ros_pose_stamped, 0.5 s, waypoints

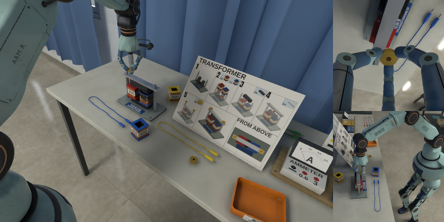R 600 21 997, 1 1 -100, -90 44 0, 24, tips 0 -20 146, 18 9 147, -17 10 146. Base. Camera -102 -390 1423, 73 24 -63, 36 -93 5
pose: {position: {x: 0.6004, y: 0.0208, z: 0.9966}, orientation: {x: -0.529, y: 0.849, z: 0.002, w: 0.004}}
gripper: {position: 0.0238}
thumb: {thumb_x: 0.0000, thumb_y: -0.0198, thumb_z: 0.1464}
index: {index_x: 0.0181, index_y: 0.0095, index_z: 0.1465}
middle: {middle_x: -0.0167, middle_y: 0.0100, middle_z: 0.1458}
base: {forward: 0.0000, left: 0.0000, turn_left: 0.000}

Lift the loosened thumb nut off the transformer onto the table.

pose: {position: {x: 0.5219, y: -0.0847, z: 0.9472}, orientation: {x: -0.140, y: 0.990, z: 0.003, w: 0.004}}
gripper: {position: 0.0086}
thumb: {thumb_x: 0.0000, thumb_y: -0.0028, thumb_z: 0.1384}
index: {index_x: -0.0021, index_y: -0.0034, index_z: 0.1345}
middle: {middle_x: 0.0003, middle_y: -0.0001, middle_z: 0.1358}
